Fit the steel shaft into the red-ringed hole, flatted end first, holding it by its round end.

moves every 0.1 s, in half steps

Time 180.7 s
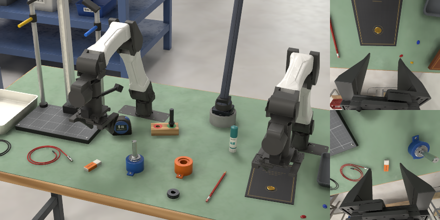C529 R449733641502600503592500462075 L586735582500600502592500461075

hold
R502498499500502500500
R503496497500506500497
R506492495500514500500
R514490491500522500500
R521490488500530500500
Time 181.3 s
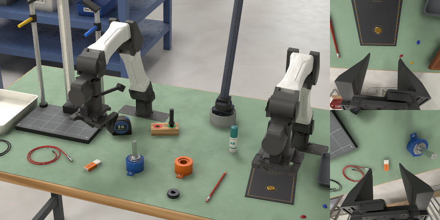C529 R451732640502600503589500454072 L586735582500600502592500461075

R527490485500536500496
R528492484498538501500
R530492483498538501500
R531492484498538501500
R532490486498540501497
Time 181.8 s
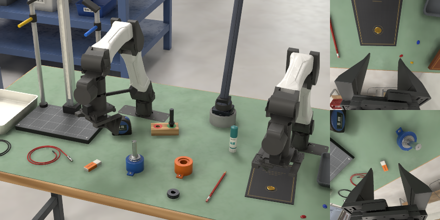C529 R457730636502600502572500431068 L586735582500600502592500461075

R532490486498540501500
R532492486501538502500
R532494486501538502500
R531494484498540501497
R528496484498540501500
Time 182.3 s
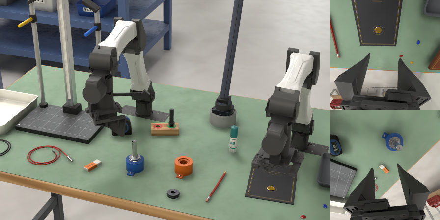C529 R465729632501600501542500409062 L586735582500600502592500461075

R528496484500540503500
R528498484500538503500
R530498486498538501496
R528500487498538501500
R527504485498538501500
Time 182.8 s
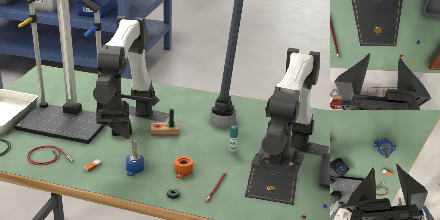C529 R471729628500600500513500401058 L586735582500600502592500461075

R525510487498530501500
R522518489500518500497
R516518494500510500500
R509514498
hold
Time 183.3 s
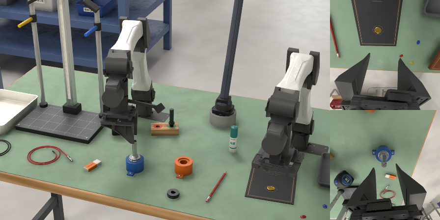C529 R476732626500600500495500400055 L586735582500600502592500461075

hold
hold
R502506499501500502494
R503516500503500500488
R503530500
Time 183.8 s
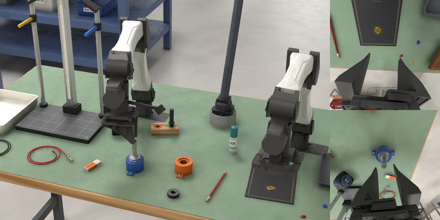C529 R477734626500600501495501400043 L586735582500600502592500461075

R501542502506500500495
R501546502506500500500
R502544499506500500494
R502536499
R502526499
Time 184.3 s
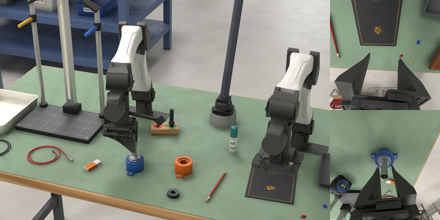C529 R477743626500600504495504400032 L586735582500600502592500461075

hold
hold
hold
R500504500500500500468
hold
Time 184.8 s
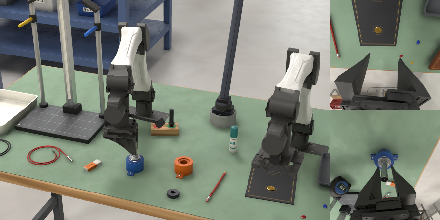C529 R476744626500600504494504400021 L586735582500600502592500461075

R503504500
R502504499500500500500
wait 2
R503494497
R502484496497500500500
R502474496
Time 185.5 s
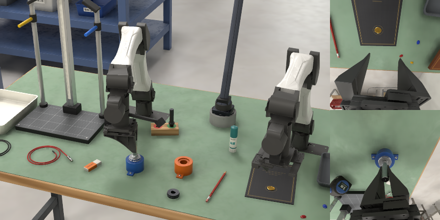C529 R477743626500600505495505400014 L586735582500600502592500461075

R503466495
R502458496
R502456496
R502458496
R503462497
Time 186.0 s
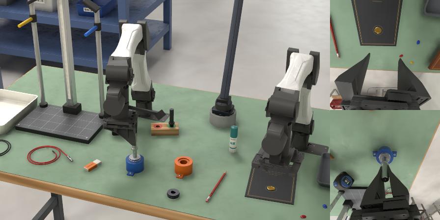C529 R477736626500600505495505400014 L586735582500600502592500461075

R503468497
R502476499
R503480497497500500500
R505486496
hold
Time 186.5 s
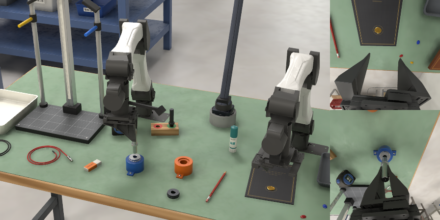C529 R477733626500600505495505400014 L586735582500600502592500461075

hold
R505490509497496500500
R508488522497490500500
R514488548497484500500
R521488569497476500500
